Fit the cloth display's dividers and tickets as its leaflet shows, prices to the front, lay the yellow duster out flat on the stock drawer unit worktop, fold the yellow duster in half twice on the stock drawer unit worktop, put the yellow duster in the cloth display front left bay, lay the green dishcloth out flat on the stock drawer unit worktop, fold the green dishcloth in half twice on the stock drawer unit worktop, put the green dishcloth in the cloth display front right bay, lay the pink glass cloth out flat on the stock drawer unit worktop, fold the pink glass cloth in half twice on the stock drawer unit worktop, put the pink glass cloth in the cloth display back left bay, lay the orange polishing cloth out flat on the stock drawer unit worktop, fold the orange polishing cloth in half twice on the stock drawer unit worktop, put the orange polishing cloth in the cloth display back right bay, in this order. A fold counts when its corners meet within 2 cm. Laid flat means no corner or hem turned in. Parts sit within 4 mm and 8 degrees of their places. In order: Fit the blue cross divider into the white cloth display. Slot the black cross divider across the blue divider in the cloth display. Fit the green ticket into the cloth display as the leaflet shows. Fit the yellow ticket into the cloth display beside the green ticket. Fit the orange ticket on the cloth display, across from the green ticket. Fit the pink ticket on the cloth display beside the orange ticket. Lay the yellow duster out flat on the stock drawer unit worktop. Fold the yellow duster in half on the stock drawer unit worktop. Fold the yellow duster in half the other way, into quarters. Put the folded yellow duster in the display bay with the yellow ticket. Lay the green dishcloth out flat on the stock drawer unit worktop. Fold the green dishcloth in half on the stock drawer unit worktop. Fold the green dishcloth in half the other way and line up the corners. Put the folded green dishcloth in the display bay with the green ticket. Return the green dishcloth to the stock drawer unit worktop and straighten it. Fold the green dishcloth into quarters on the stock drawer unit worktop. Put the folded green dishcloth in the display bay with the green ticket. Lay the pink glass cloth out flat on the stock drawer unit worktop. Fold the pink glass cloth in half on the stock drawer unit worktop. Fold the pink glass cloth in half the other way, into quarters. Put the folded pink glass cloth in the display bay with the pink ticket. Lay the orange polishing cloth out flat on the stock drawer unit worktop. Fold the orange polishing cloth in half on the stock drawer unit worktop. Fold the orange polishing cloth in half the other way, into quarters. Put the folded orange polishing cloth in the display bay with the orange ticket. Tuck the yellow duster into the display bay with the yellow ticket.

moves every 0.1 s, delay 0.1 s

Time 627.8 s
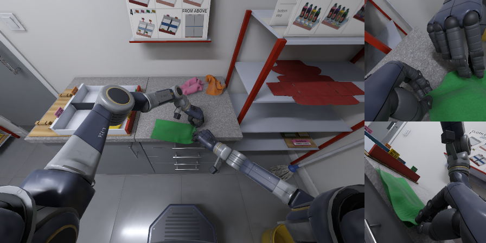C552 R515657342451573547447432551000t511534626i523545624m506548623r490543556l478541551e604614251 L518656365501600500400501510000t517456620i523442624m506442623r490460560l479460554e451569317 E500552

L498503499l500500499
L498503499t498507502i501497501m500498501r500500502l500500502
Lt498506502i501498501r500500508l500501507
Lt499500500i500501500m500501500r500500505l500500505
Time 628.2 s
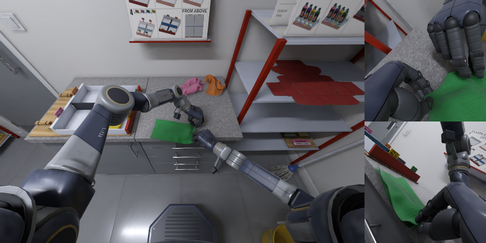C552 R515657342451573547447432551000t511534626i523545624m506548623r490543556l478541551e604614252 L518656365501600500400501510002t517459621i523441624m506441624r491460562l479461556e451569317 E500552

Lt500493498i499504499m500504499r499499500l500499500
L498502499t500491497i499505498m500505498l501499497
Lt501482493i499509497m500509496r500500497
Lt503474486i498514494m499514493r500500497l500500498
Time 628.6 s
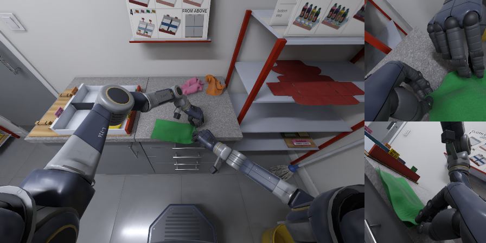C552 R515656342451573547447432551000t511534626i523545624m506548623r490543556l478541551e604614251 L518656365501600500400501510000t517457621i523443624m506442624r490459562l479460556e451569317 E500552

Lt503474486m499514493l500500498
L499503498t503474486i497515494m499515493r500499497l500500498
Lr500499497l500499498
Lt502474485i497516493l500499498
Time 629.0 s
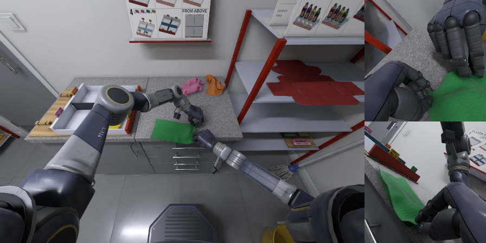C552 R515656342451573547447432551000t511534626i523545624m506548623r490543556l478541551e604614251 L518656365501600500400501510000t517454621i523442624m504452620r490458558l479459553e451569317 E500552

Lt503474486i498517493m501505498r500499498l500499498
L499502499i498518493
Lr500499499
Lt502476486i495519493m500503499
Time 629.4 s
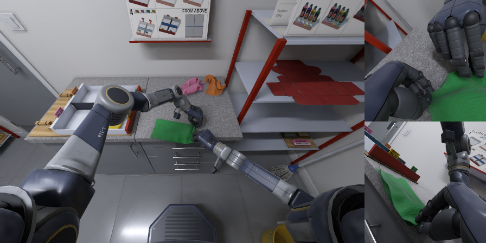C552 R515656342451573547447432551000t511534626i523545624m506548623r490543556l478541551e604614251 L518656365501600500400501509000t517451620i526442625m505456618r490458556l478458551e451569317 E500552

Lt502476486
Li495520492
Lm500503499
R500496499500500499500 L499500498500499500500t503475486
R500493498499499496500 L499496498500497500500t503480488m500504499
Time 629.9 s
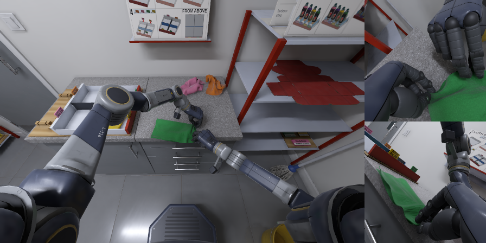C552 R515656342451573547447432551000t511534626i523545624m506548623r490543556l478541551e605613251 L518656365501600500400501509000t516443617i528448624m505457618r490457556l478458551e450569317 E500552

R500491498499497494500 L501492500500495499500t502489493i495508496m500504498
R501489500499496492500 L503491501500494499500
R499500498500500500500 L499499498500500500500
Li496509496
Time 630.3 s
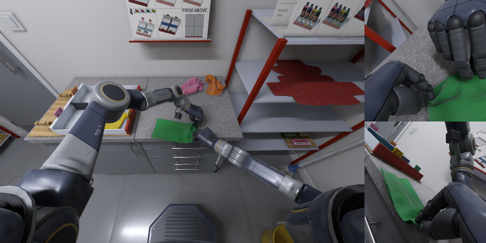C552 R516653342456578545440438550000t512537626i522544623m506548624r490543556l478541551e608609254 L519653365502600500400502503000t517437615i524453622m505458618r490457556l478458551e449566317 E500552

hold
hold
Li498510495
hold
R499499499 Li498510495
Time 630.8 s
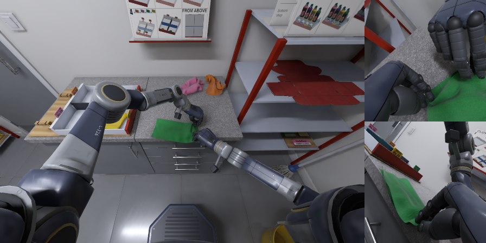C552 R516655341454576546443435551000t512537626i522544623m506548624r490543556l478541551e607610253 L518654365501600500400501505000t516437615i522452622m505458618r490457556l478458551e449567317 E500552

hold
hold
Li496509496
hold
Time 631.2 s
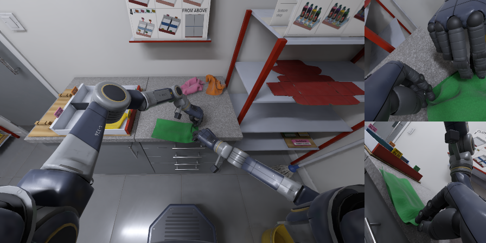C552 R516654341454576546443435551000t512537626i522544623m506548624r490543556l478541551e607610253 L518654365501600500400501505000t516437614i523453622m505458618r490457556l478458551e449567317 E500552

L500498499t502496497i498506497m500500501r500500501l500500501
L500497499501501501500t501510505i501499501m500492505r500501504l500501503
L501497499t500528510i502488503m501483507r500502508l501502507
L502498498t499525510i501492503m501485507r500501505
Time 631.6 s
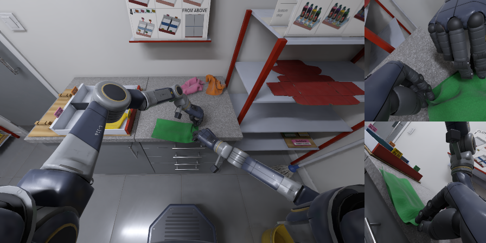C552 R516654341454576546443435551000t512537626i522544623m506548624r490543556l478541551e607610253 L518654365500600500400500506000t516439615i523450623m505457619r490459560l478460554e449566317 E500552

L503499499t499533509i501486502m501480506
L503499499t499525509i501492502m501485507r500500502l500500502
L503499498t499531509i501486502m501477507
L503498498t499533510i502483503m501478508
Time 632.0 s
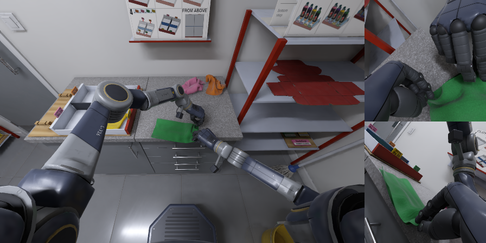C552 R516654341454576546443435551000t512537626i522544623m506548624r490543556l478541551e607610253 L520653365500600500400500506000t516440614i523450622m505457617r490459564l479461559e451566317 E500552

L502495499r500500502
L500492499t499534511i502482504
L499488499t499535511i502482505r500501501
L498486499
